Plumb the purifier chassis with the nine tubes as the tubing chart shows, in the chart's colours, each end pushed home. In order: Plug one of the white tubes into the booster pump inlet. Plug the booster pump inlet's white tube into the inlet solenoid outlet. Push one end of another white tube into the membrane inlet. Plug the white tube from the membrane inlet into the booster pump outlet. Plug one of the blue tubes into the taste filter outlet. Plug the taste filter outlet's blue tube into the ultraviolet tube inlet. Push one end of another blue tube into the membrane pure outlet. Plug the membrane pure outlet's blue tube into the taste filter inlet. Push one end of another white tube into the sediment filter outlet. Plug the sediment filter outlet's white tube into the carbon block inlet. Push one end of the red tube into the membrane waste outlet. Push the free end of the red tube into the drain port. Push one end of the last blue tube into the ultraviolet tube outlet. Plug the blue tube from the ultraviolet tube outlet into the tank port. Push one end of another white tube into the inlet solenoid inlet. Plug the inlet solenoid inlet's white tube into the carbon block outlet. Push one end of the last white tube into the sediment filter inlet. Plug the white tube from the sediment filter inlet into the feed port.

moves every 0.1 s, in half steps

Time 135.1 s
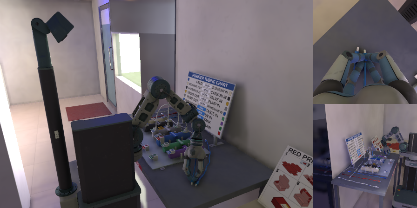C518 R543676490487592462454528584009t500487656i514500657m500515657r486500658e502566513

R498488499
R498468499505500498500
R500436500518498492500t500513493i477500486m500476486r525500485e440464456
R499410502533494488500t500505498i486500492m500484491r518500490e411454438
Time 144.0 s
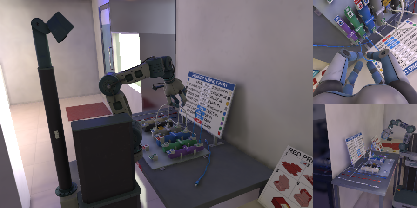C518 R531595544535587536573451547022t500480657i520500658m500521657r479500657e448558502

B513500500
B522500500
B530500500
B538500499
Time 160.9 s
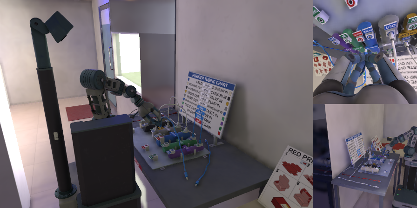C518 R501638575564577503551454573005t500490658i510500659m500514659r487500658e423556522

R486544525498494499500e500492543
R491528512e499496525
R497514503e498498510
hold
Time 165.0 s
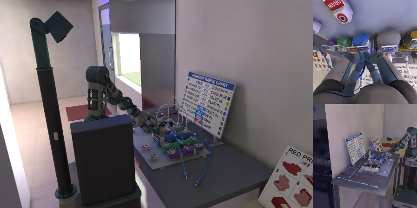C518 R498652579572569499545455577006t500490658i510500659m500515659r487500658e423556545

R500498500t500493499i506500498m500502498r497500499
R497496501t500490499i510500499m500506499r493500499e489500500
R491488501t500491500m500505499r493500500e478500496
R480478501r494500500e468498483
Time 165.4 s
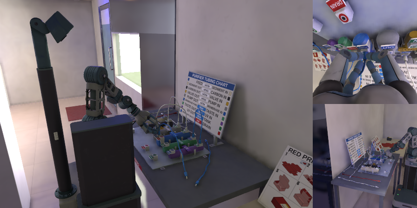C518 R497651579571570498545456577020t500481657i518500657m500520657r480500657e421556544

R461456500i503500500r497500500e449496465
R450436495495498502500r499500500e436496449
R464434477481488510500r501500500e454496443
R497450454465480516500
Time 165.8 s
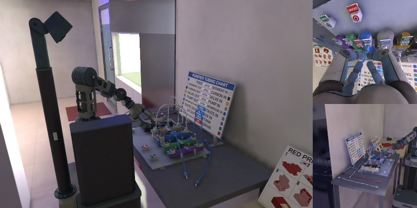C518 R489638576568573496542465584023t500479658i520500657m500521657r479500657e410555534

R533476438457474522500
R553496431453468526500
R560506429453464531500
R562508432454462534500
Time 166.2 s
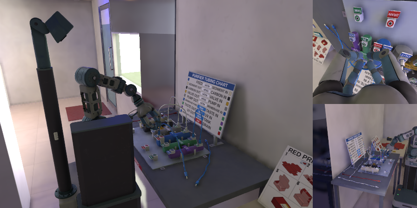C518 R499638561555582485523503597023t500479658i520500657m500521657r480500657e414555531

R558508435456460534500
R556510436458458535500
R555512438461456538500
R557514439465454540500
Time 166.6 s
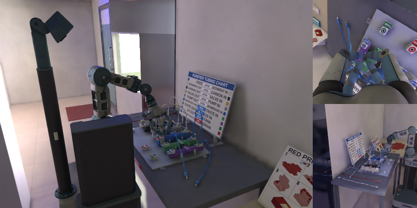C518 R511640547537589474486533593023t500479658i520500657m500521657r480500657e427555535

R557518437469454541500
R558520435470456542500
R558524435472456543500
R557530432477456542500
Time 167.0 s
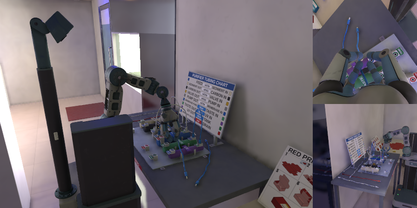C518 R523645532518591464445540573023t500479658i520500657m500521657r480500657e448556539

R555538432482460540500
R551546432486466535500
R539552445490476524500
R527550459494484515500
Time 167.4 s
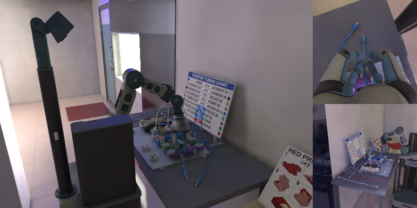C518 R532655519505591458422530556023t500479658i520500657m500521657r480500657e469560539

R512538475
R505526487
R500512494501500498500
hold
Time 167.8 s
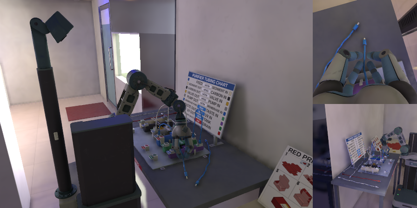C518 R534660516504590457421529554023t500479658i520500657m500521657r480500657e474561539

R500500500
hold
hold
R501492498502500501500
R500486494504500501500
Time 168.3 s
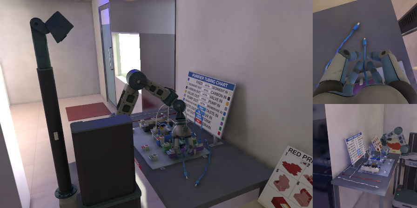C518 R534659516505591458421529554023t500479658i520500657m500521657r480500657e474561538

R503496475508500501500
R504512458514500501500
R505528448521498502500
R506538447523498501500
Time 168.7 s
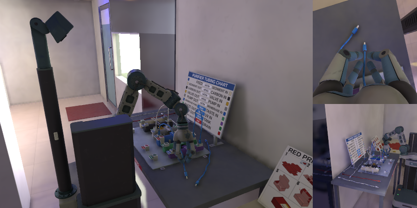C518 R535663507503595469420521556023t500479658i520500657m500521657r480500657e474560532

R505542455517500500500
R503542465509500499500
R502540479504500500500
R502534490
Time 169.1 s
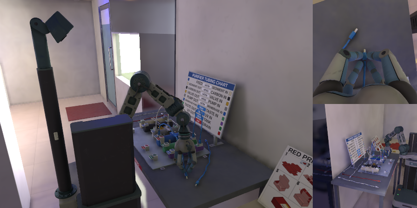C518 R535672501503597475420517557023t500479658i520500657m500521657r480500657e480561525

R501524496
R500514500
R497506501
hold
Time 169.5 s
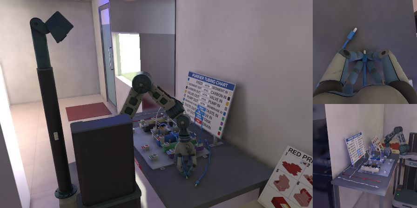C518 R535675501503597475420517558023t500479658i520500657m500521657r480500657e482562525

hold
R500502500t500505500i495500500m500495500r505500500
hold
R500502500t500505500i495500500r505500500
R500502500t500505500i495500500m500495500r505500500
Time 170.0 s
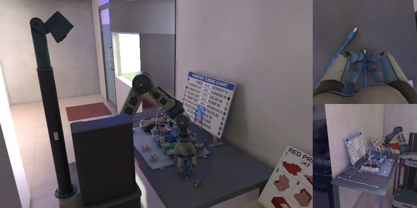C518 R535675501503597475420517557015t500484658i517500658m500518658r483500658e483562525

R500504500t500504498i494500497m500494497r506500497
Rt500511494i484500491m500483491r517500491
Rt500514492i479500488m500479488r521500488
Ri480500489m500480489r520500489
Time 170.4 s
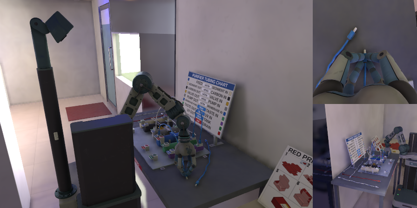C518 R536675501503597475420518557011t500486657i515500657m500516657r485500657e483562525

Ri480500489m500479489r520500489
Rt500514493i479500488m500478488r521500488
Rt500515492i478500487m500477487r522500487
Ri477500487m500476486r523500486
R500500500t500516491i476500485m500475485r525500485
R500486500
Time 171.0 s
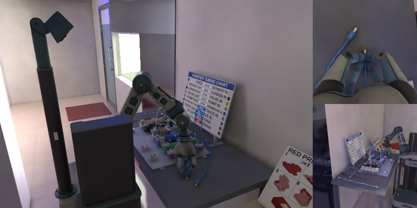C518 R536675501504597475420518557010t500487657i514500657m500516657r485500657e483562525

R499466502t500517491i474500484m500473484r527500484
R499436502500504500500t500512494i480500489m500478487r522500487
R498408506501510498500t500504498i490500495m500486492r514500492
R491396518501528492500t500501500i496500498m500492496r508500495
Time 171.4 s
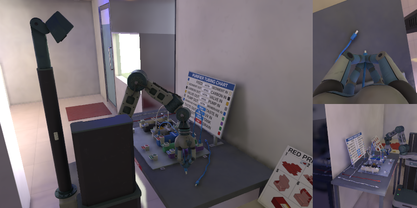C518 R535662502504597475422518560002t500492654i509500655m500513656r488500657e475559526

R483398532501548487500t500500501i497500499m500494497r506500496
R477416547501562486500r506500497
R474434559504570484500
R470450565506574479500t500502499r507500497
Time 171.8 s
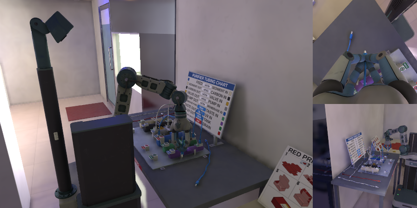C518 R531644511504597476456524587005t500490656i511500656m500514657r487500657e462556530

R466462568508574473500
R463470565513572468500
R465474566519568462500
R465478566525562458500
